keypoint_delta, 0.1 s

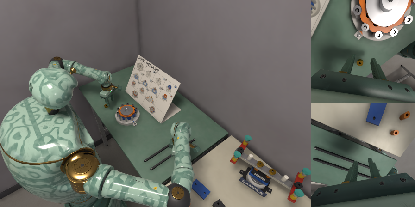R 106 887 506, 0 100 0, -30 0 -95, 30. L -312 930 943, 0 100 0, -38 0 -93, 46. Base. Camera 1002, 0 71 71, 100 0 0

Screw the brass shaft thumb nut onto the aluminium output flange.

R500500500500500500500500500 L467508519502501499495501502 B500500500
